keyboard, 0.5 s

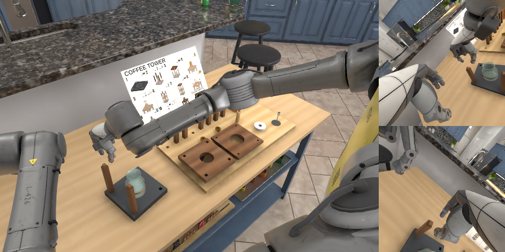R -250 636 593, -2 100 1, -75 -2 66, 17, tips 15 27 134, 16 74 136, 7 46 75, -11 44 68. L -347 574 450, 0 100 0, 28 0 -96, 60, tips 12 -13 134, 26 -89 135, 7 -89 135, -11 -44 71. Base. Camera 836, 2 65 76, 100 -2 0

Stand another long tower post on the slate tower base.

R> d74 r25 w80 e2 index 0 1 0 middle -1 2 3 ring 0 0 1
